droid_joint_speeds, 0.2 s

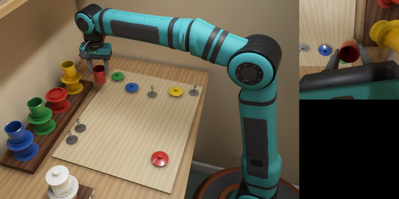R joints -5 11 85 0 84 65, 771 66 118, 0 0 -100, 87 50 0, 50. Camera 125 653 768, 41 -60 -69, -83 -56 0

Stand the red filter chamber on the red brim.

[-0.26, 0.21, -0.45, 0.00, 0.24, 0.26, 0.60]
